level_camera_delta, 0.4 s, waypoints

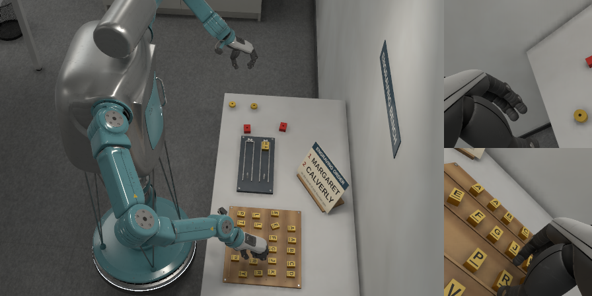R 104 1602 875, 4 100 0, 99 -4 -10, 20, tips 15 22 124, 15 72 125, 7 43 74. L 82 1468 1633, 0 100 -1, -99 0 -16, 35, tips 15 -22 124, 24 -72 125, 6 -72 125. Base. Camera 2446, 0 77 64, 100 0 0

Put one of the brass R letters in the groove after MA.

R499505497500500500499t500500500i500500500m499500500 L500500500500500500501t500500500i500500500m500500500 B500500500
